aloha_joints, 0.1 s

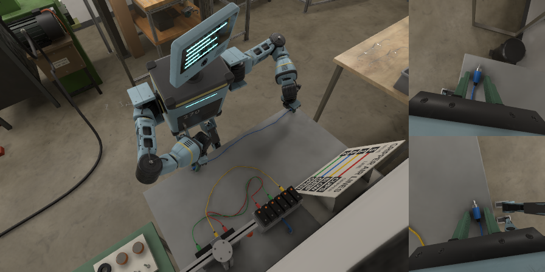R joints 113 21 -117 132 -100 89 18, 287 -148 15, 3 -35 -94, -100 -8 0, 31. L joints 114 111 -117 132 55 -84 123, 226 551 15, -4 34 -94, 100 9 0, 32. Torso joints 451. Base. Camera 881 -268 1119, -55 19 -81, 45 89 -10
[1.991, 1.932, -2.041, 2.303, 0.961, -1.459, 2.148, 0.29, 1.977, 0.372, -2.041, 2.309, -1.753, 1.553, 0.309, 0.29, 0.451, 0.000, 0.000, 0.000]

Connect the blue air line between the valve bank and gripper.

[1.991, 1.931, -2.041, 2.302, 0.964, -1.457, 2.146, 0.29, 1.974, 0.372, -2.045, 2.307, -1.758, 1.549, 0.307, 0.29, 0.450, 0.000, 0.000, 0.000]
